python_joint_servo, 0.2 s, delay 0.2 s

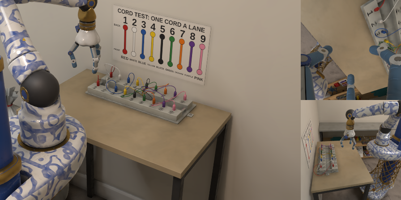R joints -73 49 -84 109 51 73 33, 461 109 203, 0 0 -100, 48 -88 0, 88, tips 0 -52 147, 45 26 146, -45 26 147. Torso joints 527. Base. Camera -830 -803 940, 78 39 -49, 47 -88 5
arm.servo_j([-1.274, 0.854, -1.471, 1.910, 0.899, 1.276, 0.572])
arm.gripper.move(0.088)
arm.move_thumb(0.000, -0.052, 0.147)
arm.move_index(0.045, 0.026, 0.146)
arm.move_middle(-0.045, 0.026, 0.147)
torso.move(0.527)
base.move(0.000, 0.000, 0.000)

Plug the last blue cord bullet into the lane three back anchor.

finish()
